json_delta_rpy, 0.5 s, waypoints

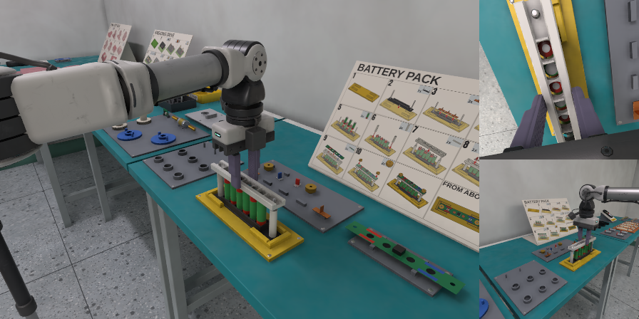R 699 -174 91, 1 0 -100, 96 28 1, 32. Base. Camera 506 -689 409, 30 84 -45, 94 -34 -1

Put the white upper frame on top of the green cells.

{"arm": {"position": {"x": 0.1, "y": 0.0, "z": -11.6}, "grip": 0.21}}
